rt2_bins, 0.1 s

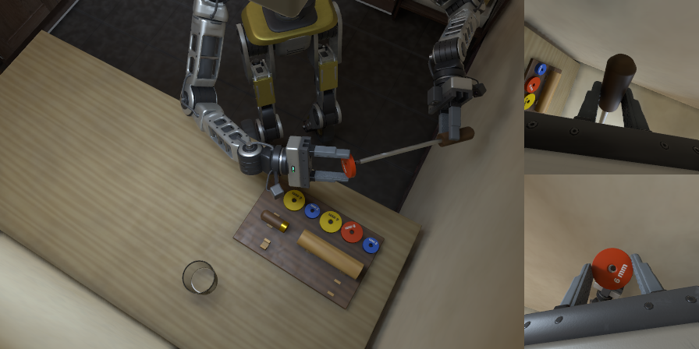R 567 -62 278, 41 89 17, 48 -5 -88, 55. L 560 191 262, 93 -34 -13, 17 7 98, 30. Base. Camera 859 -290 1139, -35 6 -94, 26 97 -4

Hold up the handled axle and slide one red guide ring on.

0 128 133 128 128 128 128 150 128 128 128 128 128 128 255 128 128 128
